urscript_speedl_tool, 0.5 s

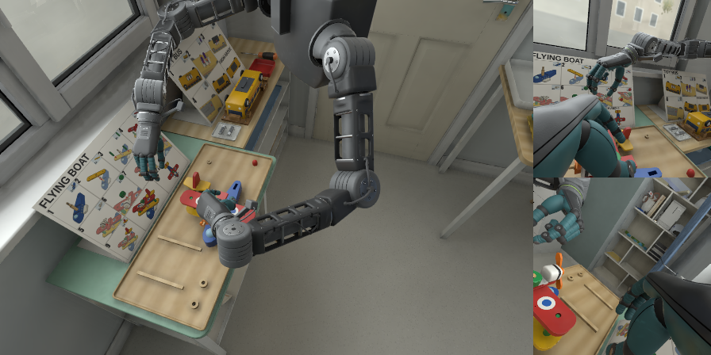R -339 674 527, -3 97 -24, -10 -24 -96, 42, tips 15 18 125, 24 75 125, 6 75 125, -10 40 66. L -134 672 432, 19 69 70, 91 15 -39, 15, tips 15 -26 124, 15 -69 125, 6 -44 73, -10 -40 65. Base. Camera 867, -2 81 59, 100 3 0

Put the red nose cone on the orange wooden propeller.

speedl(in_tool([0.000, 0.000, 0.000, 0.00, 0.00, 0.00]), a=5) # right
rq_move(142) # right
set_thumb([0.000, 0.000, 0.000]) # right
set_index([0.000, 0.000, 0.000]) # right
set_middle([0.000, 0.000, 0.000]) # right
set_ring([0.000, 0.000, 0.000]) # right
speedl(in_tool([0.161, -0.002, 0.172, -0.19, -0.10, 0.01]), a=5) # left
rq_move(208) # left
set_thumb([-0.001, 0.011, 0.003]) # left
set_index([-0.001, -0.009, 0.003]) # left
set_middle([0.001, 0.000, 0.003]) # left
set_ring([0.000, 0.000, 0.003]) # left
set_base([0.000, 0.000, 0.000])
